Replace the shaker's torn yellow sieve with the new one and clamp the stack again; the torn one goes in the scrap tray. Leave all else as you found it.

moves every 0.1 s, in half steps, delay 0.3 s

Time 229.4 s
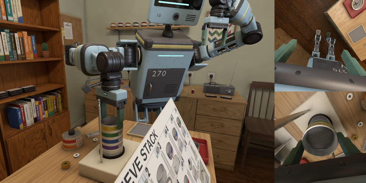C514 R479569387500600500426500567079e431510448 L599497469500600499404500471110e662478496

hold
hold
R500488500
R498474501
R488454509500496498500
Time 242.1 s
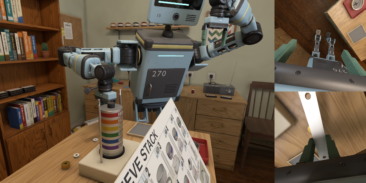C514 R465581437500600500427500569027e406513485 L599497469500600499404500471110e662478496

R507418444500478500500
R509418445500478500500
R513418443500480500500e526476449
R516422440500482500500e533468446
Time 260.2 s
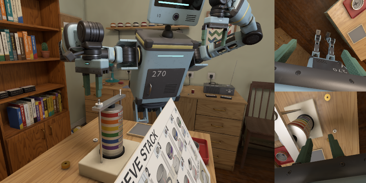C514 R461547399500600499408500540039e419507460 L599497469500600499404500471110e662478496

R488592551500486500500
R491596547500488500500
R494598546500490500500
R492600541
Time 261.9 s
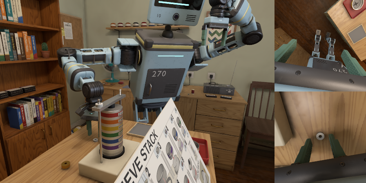C514 R454602425500600499403500523042e408516480 L599497469500600499404500471110e662478496

R500518500
hold
hold
R498500500
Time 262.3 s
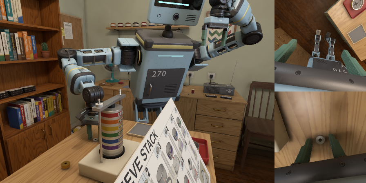C514 R454606425500600500403500523042e409517478 L599497469500600499404500471110e662478496

R500500500500500500468
R500500500
hold
hold
hold
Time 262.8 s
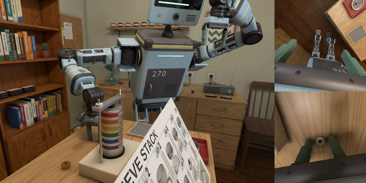C514 R454607425500600499403500523042e409517477 L599497469500600499404500471110e662478496

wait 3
R500488500
R500472500
R502444499
R507420497
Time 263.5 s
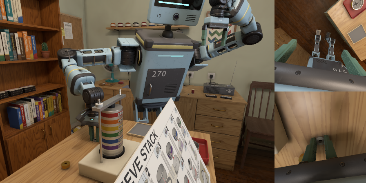C514 R454607425500600500403500523019e409517477 L599497469500600499404500471110e662478496

R513406495502498500500
R521402490
R527402488502492500500
R532404485500484500500
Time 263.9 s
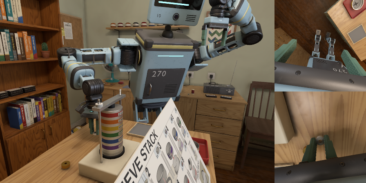C514 R455596425500600499403500524019e407515481 L599497469500600499404500471110e662478496

R537406484500476500500
R539406482500474500500
R539408482502472500500
R539410480502470500500e526482449
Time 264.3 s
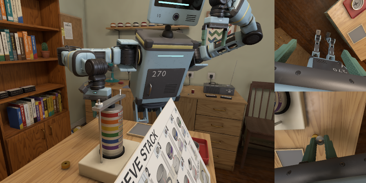C514 R460574422500600500401500517019e408513479 L599497469500600499404500471110e662478496

R540410476500472500500
R542410471500474500500
R543422463500478500500
R546436451500482500500
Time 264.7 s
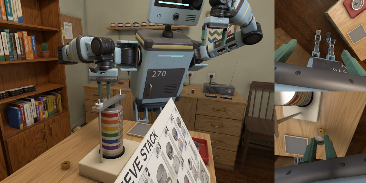C514 R469553418500600500400500495019e413511470 L599497469500600499404500471110e662478496

R550464442500490500500
R549490439
R535506455
R518512475
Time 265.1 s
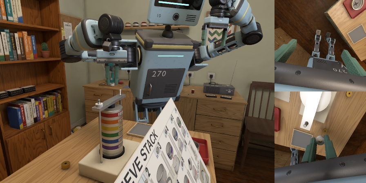C514 R479536410500600500402500478019e422506456 L599497469500600499404500471110e662478496

R504510491e502496499
hold
hold
hold
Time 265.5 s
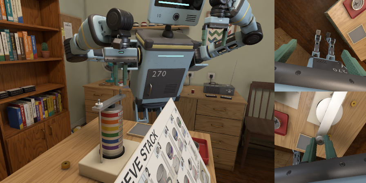C514 R486535401500600500403500477019e431505448 L599497469500600499404500471110e662478496

R499504512
R497508522
R498510518
R500510510
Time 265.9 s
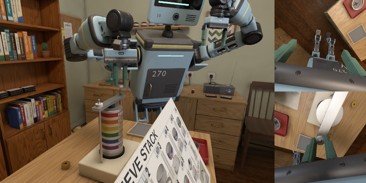C514 R486536400500600500403500477019e431504448 L599497469500600499404500471110e662478496

R501514504
R500516500
R500512500
hold
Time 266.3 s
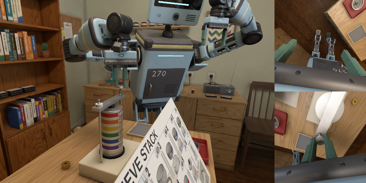C514 R486538404500600500403500477019e428505450 L599497470500600499404500471110e662478496

hold
hold
hold
R500508500
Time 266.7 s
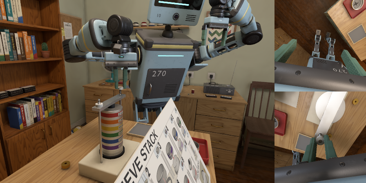C514 R486539404500600499403500477019e428506450 L599497470500600499404500471110e662478496

R498506500
hold
R498504500
R500504502
hold
R501506502
R502506500
R500506498
R501504496
hold
R499506496
